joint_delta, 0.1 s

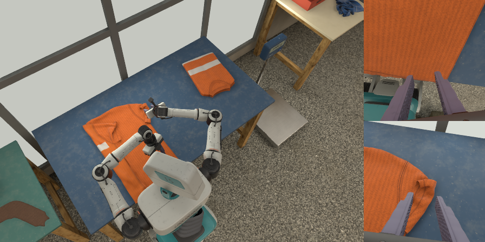R joints 86 49 -85 99 -126 68 57, 650 -251 103, 67 -2 -75, -3 -100 0, 44. L joints 93 -1 -83 84 -67 91 108, 314 -112 112, -35 -13 -93, 36 -93 0, 41. Torso joints 271. Base. Camera -229 217 1684, 37 -32 -87, -62 -79 3

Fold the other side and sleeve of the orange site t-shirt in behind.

R492485498477493488497500 L485475492490495474523500 B500500500
